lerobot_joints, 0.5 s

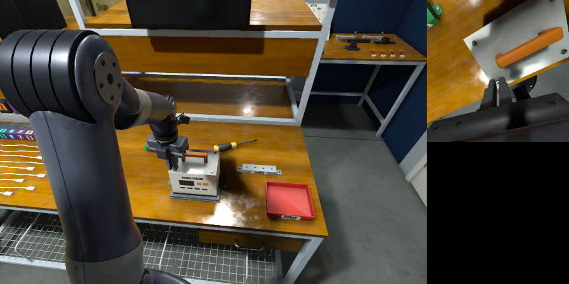R joints -3 28 97 0 56 -167, 459 19 148, -2 0 -100, -18 -98 0, 8. Torso joints 575. Base. Camera -9 -187 710, 72 11 -68, 13 -99 -3
{"j1.pos": -2.6, "j2.pos": 28.1, "j3.pos": 97.2, "j4.pos": 0.0, "j5.pos": 55.5, "j6.pos": -167.3, "grip.pos": 7, "t1.pos": 575.3, "forward.pos": 0.0, "left.pos": 0.0, "turn_left.pos": 0.0}

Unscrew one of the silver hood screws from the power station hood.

{"j1.pos": -2.5, "j2.pos": 28.1, "j3.pos": 97.2, "j4.pos": 0.5, "j5.pos": 55.4, "j6.pos": -104.1, "grip.pos": 21, "t1.pos": 575.3, "forward.pos": -0.1, "left.pos": 0.0, "turn_left.pos": 0.0}
